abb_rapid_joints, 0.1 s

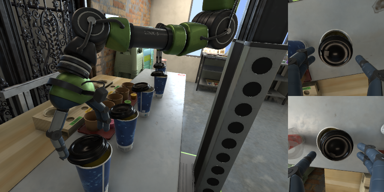R joints 16 -18 108 -46 -77 -108, 327 -394 198, -7 -14 -99, -10 99 -13, 93, tips 0 -55 147, 12 56 148, -12 56 148. L joints 38 -3 96 -31 -65 -141, 351 516 193, -15 4 -99, 28 96 -1, 93, tips 0 54 147, 12 -56 148, -12 -56 148. Torso joints 824. Base. Camera 166 746 438, 20 -88 -43, -96 -26 7
T_ROB_R: MoveAbsJ [16.3,-17.7,107.7,-46.3,-77.4,-107.9], vmax, fine, tool0;
T_ROB_R: g_MoveTo 93.3;
T_ROB_R: Set_thumb [0.0,-54.7,146.6];
T_ROB_R: Set_index [11.5,55.7,147.5];
T_ROB_R: Set_middle [-11.5,55.7,147.5];
T_ROB_L: MoveAbsJ [37.6,-3.4,95.6,-31.3,-65.5,-140.7], vmax, fine, tool0;
T_ROB_L: g_MoveTo 92.9;
T_ROB_L: Set_thumb [0.0,54.2,146.8];
T_ROB_L: Set_index [11.5,-55.7,147.6];
T_ROB_L: Set_middle [-11.5,-55.7,147.6];
Set_torso [824.2];
Set_base [0.0,0.0,0.0];

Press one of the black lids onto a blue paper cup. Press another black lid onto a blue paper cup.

T_ROB_R: MoveAbsJ [15.9,-17.2,103.7,-48.1,-76.3,-104.0], vmax, fine, tool0;
T_ROB_R: g_MoveTo 104.4;
T_ROB_R: Set_thumb [0.0,-61.4,146.0];
T_ROB_R: Set_index [11.5,59.9,146.7];
T_ROB_R: Set_middle [-11.5,59.9,146.7];
T_ROB_L: MoveAbsJ [37.7,-3.3,92.6,-32.2,-63.0,-139.0], vmax, fine, tool0;
T_ROB_L: g_MoveTo 104.3;
T_ROB_L: Set_thumb [0.0,61.5,145.3];
T_ROB_L: Set_index [11.5,-60.0,146.1];
T_ROB_L: Set_middle [-11.5,-60.0,146.1];
